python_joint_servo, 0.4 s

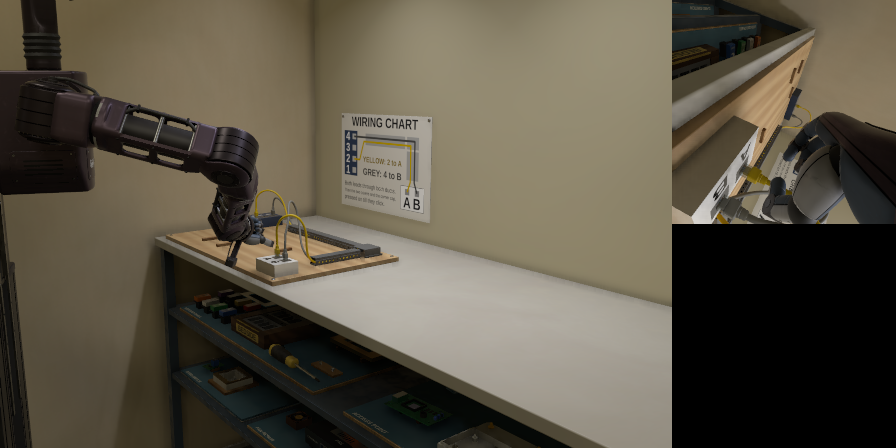R joints 78 14 -125 98 -39 -34 49, 493 138 931, 86 31 -41, -34 94 0, 11, tips 14 23 90, 15 56 91, 5 36 63, -9 34 56, -17 33 50. Torso joints 741. Base. Camera 217 -1392 1287, 27 94 -20, 96 -28 0
arm.servo_j([1.361, 0.250, -2.180, 1.707, -0.675, -0.593, 0.864])
arm.gripper.move(0.011)
arm.move_thumb(0.014, 0.023, 0.090)
arm.move_index(0.015, 0.056, 0.091)
arm.move_middle(0.005, 0.036, 0.063)
arm.move_ring(-0.009, 0.034, 0.056)
arm.move_little(-0.017, 0.033, 0.050)
torso.move(0.741)
base.move(0.000, 0.000, 0.000)

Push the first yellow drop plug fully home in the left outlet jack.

arm.servo_j([1.322, 0.226, -2.135, 1.585, -0.730, -0.507, 0.909])
arm.gripper.move(0.010)
arm.move_thumb(0.014, 0.022, 0.091)
arm.move_middle(0.005, 0.037, 0.063)
arm.move_ring(-0.008, 0.034, 0.056)
arm.move_little(-0.018, 0.033, 0.050)
